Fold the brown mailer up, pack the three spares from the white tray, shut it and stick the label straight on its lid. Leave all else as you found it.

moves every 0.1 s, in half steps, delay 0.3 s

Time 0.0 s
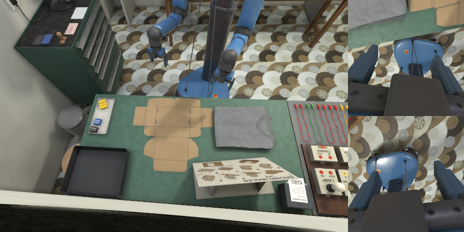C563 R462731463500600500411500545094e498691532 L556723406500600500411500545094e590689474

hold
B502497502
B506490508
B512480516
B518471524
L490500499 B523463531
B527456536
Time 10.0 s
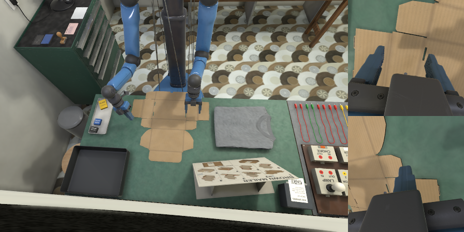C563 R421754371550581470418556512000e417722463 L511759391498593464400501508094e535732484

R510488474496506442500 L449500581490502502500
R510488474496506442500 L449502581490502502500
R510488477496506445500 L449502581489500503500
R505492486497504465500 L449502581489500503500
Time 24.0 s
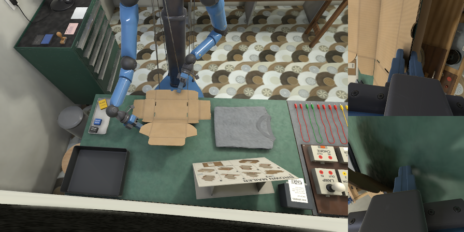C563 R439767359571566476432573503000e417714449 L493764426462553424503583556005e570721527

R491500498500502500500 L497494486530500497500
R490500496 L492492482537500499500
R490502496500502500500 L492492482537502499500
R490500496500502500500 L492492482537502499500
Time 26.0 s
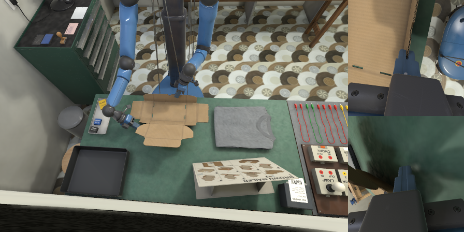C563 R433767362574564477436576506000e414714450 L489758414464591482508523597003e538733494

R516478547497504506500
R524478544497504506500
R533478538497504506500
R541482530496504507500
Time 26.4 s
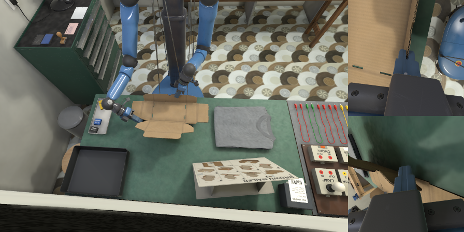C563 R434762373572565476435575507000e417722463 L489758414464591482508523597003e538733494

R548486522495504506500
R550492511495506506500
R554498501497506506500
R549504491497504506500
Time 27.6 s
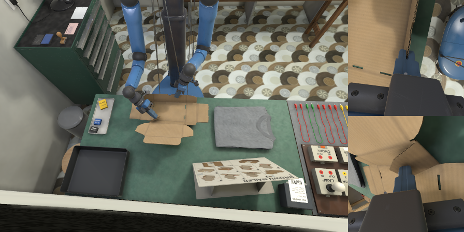C563 R457760377560571463426567507000e429729477 L489758414464591482508523597003e538733494

R467486515
R455486516
R450492513
R447498508
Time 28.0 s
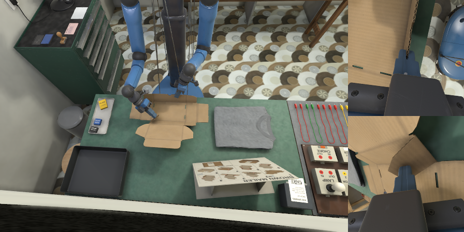C563 R454758379560571463426567507000e428730479 L489758414464591482508523597003e538733494

R448502504
R467502500
hold
R500500497
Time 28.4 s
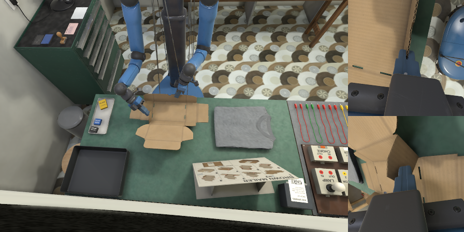C563 R442757381561571463426567507000e425730479 L489758414464591482508523597003e538733494

hold
hold
hold
hold
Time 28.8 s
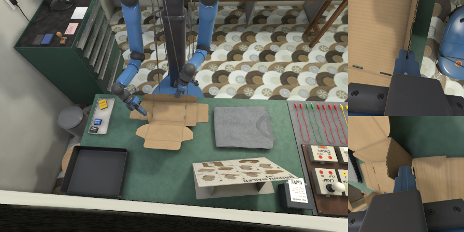C563 R441758381560571463426567507000e425729479 L489758414464591482508523597003e538733494

R500502497
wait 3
R483506536500502503500
R466510575497504506500
R460512591495504506500
R461512589497504506500
R464514586497502506500
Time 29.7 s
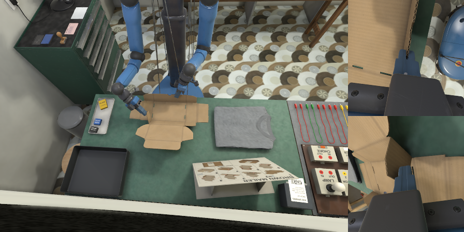C563 R438758386559572463425566508000e426731486 L489758414464592482508522597003e538733494

R469514586497502506500 L500510500504498498500
R482510587499502504500
R498508585
R520510570499500501500
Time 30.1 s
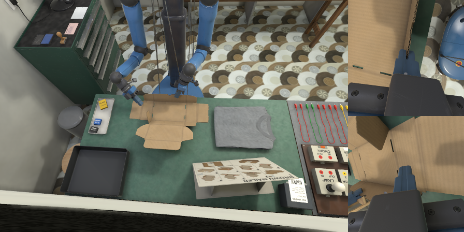C563 R430761406555573459422563507000e431733504 L489758414464591482508523597003e538733494

R539512547
R547510511
R543506480501500499500
R525500458503498497500
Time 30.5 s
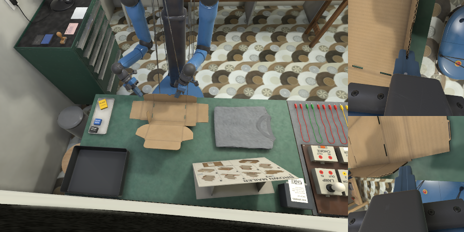C563 R433763424553573457421561508000e439732518 L489758414464592482508522597003e538733493

R506492449503498497500
R505488447503498497500
R512488449501498496500
R524490454
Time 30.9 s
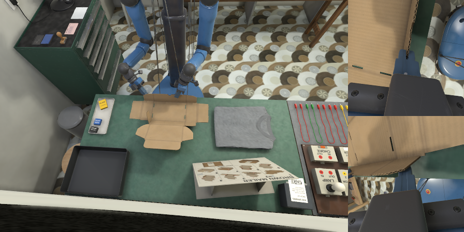C563 R439763418554573459422562508000e435732514 L489758414464592482508522597003e538733493

R535492459501498496500
R543492469
R547496478503498497500
R548498490501498496500
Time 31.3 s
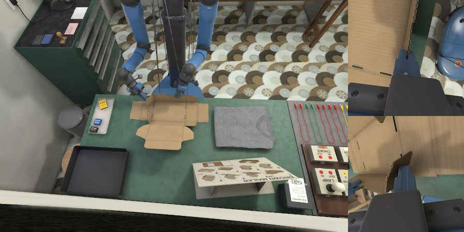C563 R442761408556572460423564508000e432733505 L489758414464592482508522597003e538733493

R545500498501498496500
R540504507503498497500
R534504510
R523502508500500497500
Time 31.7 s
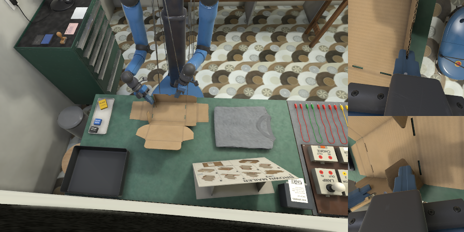C563 R452761404559571462425566507000e431733503 L489758414464592482508522597003e538733493

hold
hold
R494500497
R474498493
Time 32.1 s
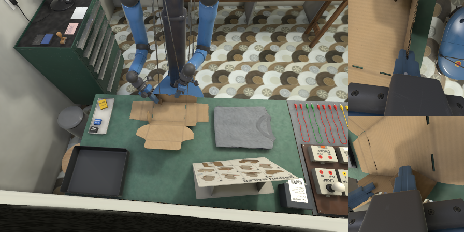C563 R459761406560571463426567507000e431733505 L489758414464592482508522597003e538733493

R450496489
R435498497
R435502505
R462502506
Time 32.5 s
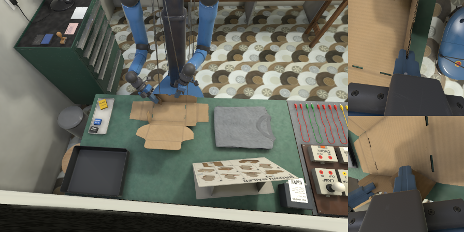C563 R455761405560571463426567507000e431733503 L489758414464592482508522597003e538733493

R487500502
hold
hold
hold
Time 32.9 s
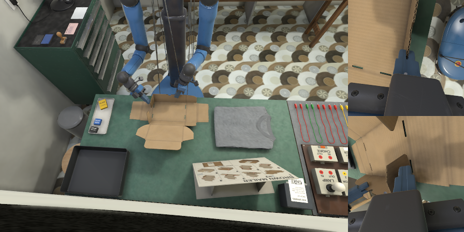C563 R444761405561571463426567507000e431733502 L489758414464592482508522597003e538733493

hold
R471486481
R439470468
R424466470
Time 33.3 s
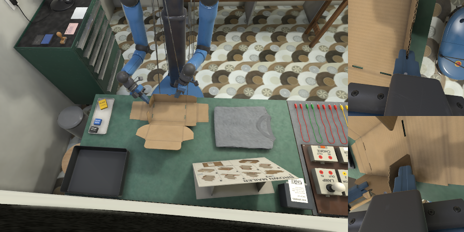C563 R444761405560571463426567507000e431733502 L489758414464592482508522597003e538733493

R420470481501500499500
R416472491 L503502503499500501500
R412474501500500497500 L506492505495500506500
R414476508 L506482505491500510500
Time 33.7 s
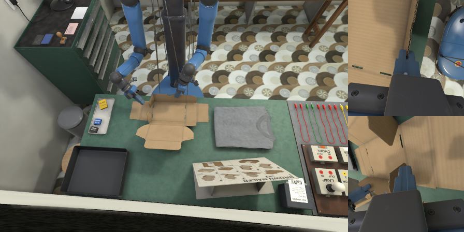C563 R431755400561570463426567507000e425732491 L489758414464592482508522597003e538733493

R418482509500500497500 L507478507488498513500
R431500507500500494500 L509476508485498516500
R448516504500500492500 L509474508484496518500
R473514502 L509474508481496518500
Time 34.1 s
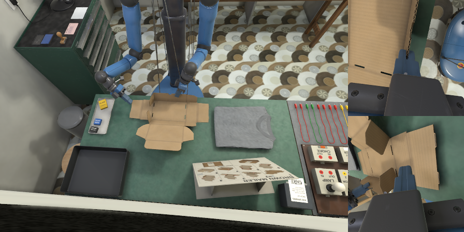C563 R412749400562569463428569507000e418730485 L490756414460589477507528596002e540733499

L512476508482496519500
L509486505488498513500
L503496503
hold
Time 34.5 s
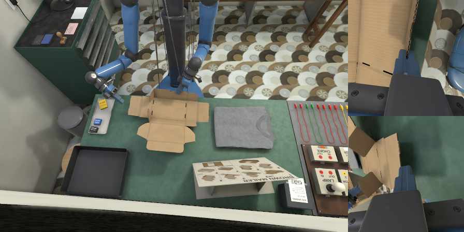C563 R402751401566566463431572507000e414729483 L492750416450579464501542591002e543732511

L499500499
hold
hold
hold
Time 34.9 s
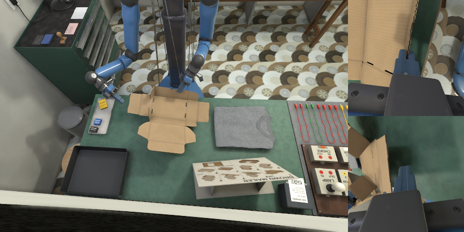C563 R403751401565566463431572507000e414729483 L493749417448576461499545589002e543731512

hold
hold
R516516501500500497500
R533530500498500496500
R541534497498500496500
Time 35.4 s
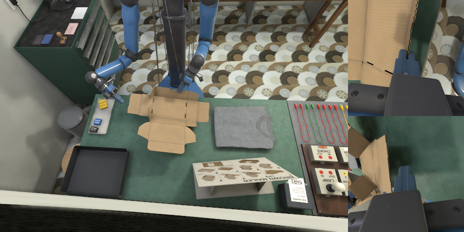C563 R403751401565566463431572507000e414729483 L493749417448576461499545589002e543731512

R541528497
R544518497
R542502495 L499502501
R539482496500500503500 L494512500501500493500
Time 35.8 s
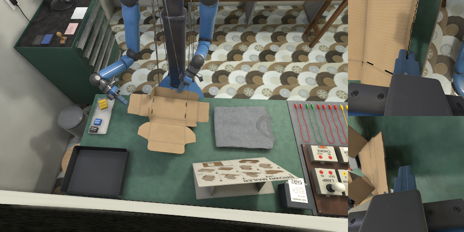C563 R410757401567564463433574507000e418731486 L493749417448576461499545589002e543731512

R535464497500500506500 L489526500501500484500
R541460497 L487530502499500483500
R549464494500500503500 L489530503498502485500
R555470494 L490528502499502486500
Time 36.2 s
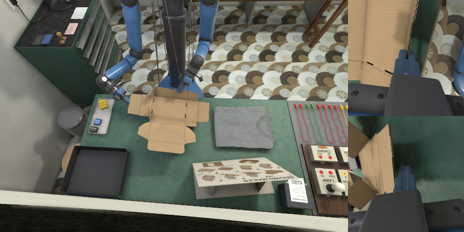C563 R418756400566565463432573507000e422732489 L492751417451578461501545589002e544732511

R559476495 L493526502500502489500
R562484495500500500500 L496524502
R563490493 L499524501501502499500
R562494492 L499514501
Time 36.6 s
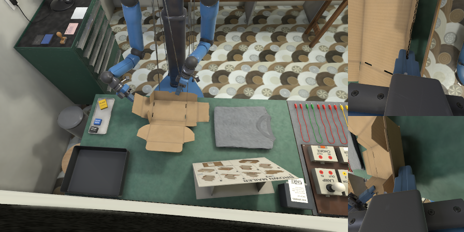C563 R429749399564567463430571507000e425732490 L490757417461583459506546588002e546732510

R561500493
R558508493
R552512494
R546516494
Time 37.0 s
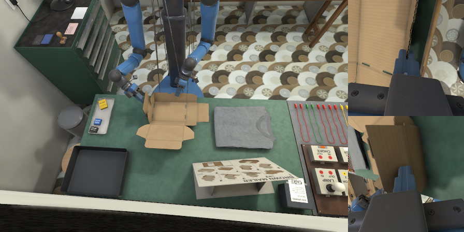C563 R443746398564567463430571507000e428732492 L490760417462582458507548588003e546731511

R541518494
R538520494
R532522494
R520516496
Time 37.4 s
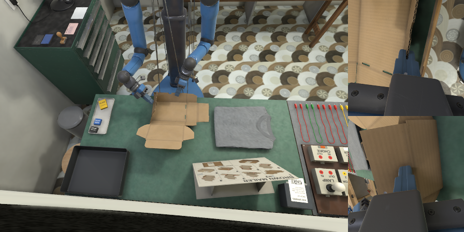C563 R454749397564567462430571507000e430733494 L490760417462582458507548588003e546731511

R507508498
R484490499
R460472502
R445460504
